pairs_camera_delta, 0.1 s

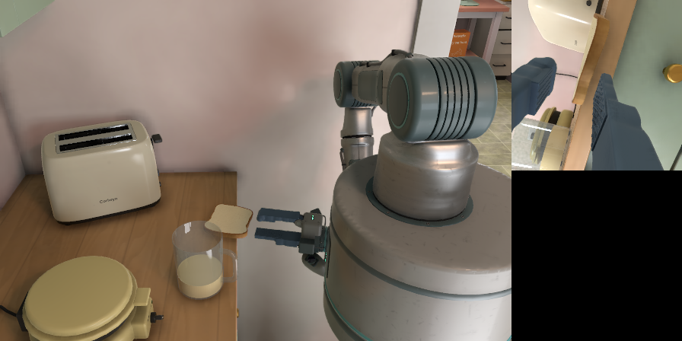R 11 150 1177, -98 -10 15, -1 86 52, 41. Camera 740, 0 -85 -53

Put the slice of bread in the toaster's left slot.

position x=-15 y=-4 z=+5 rotation rx=+0.3 ry=-0.6 rz=-0.6
